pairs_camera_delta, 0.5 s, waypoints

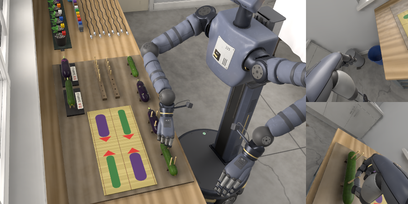R 69 196 1556, -6 79 61, 2 61 -79, 0, tips 18 38 106, 19 53 108, 7 45 63, -10 42 56, -22 42 51. L 280 296 1268, -6 72 69, 76 -41 51, 96, tips 15 12 123, 21 -106 124, 4 -106 125, -13 -107 122, -28 -104 102. Base. Camera 2042, 6 -72 -69

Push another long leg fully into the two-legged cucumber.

R: position x=-1 y=+4 z=+6 rotation rx=+0.5 ry=+0.1 rz=+0.1 thumb thumb_x=+0 thumb_y=-1 thumb_z=+0 index index_x=+0 index_y=+0 index_z=+0 middle middle_x=+0 middle_y=-1 middle_z=+1 ring ring_x=+0 ring_y=+0 ring_z=+0 little little_x=+0 little_y=+0 little_z=+0 | L: position x=-1 y=+1 z=+0 rotation rx=+0.0 ry=+0.0 rz=+0.0 | base forward=+0 left=+0 turn_left=+0.0
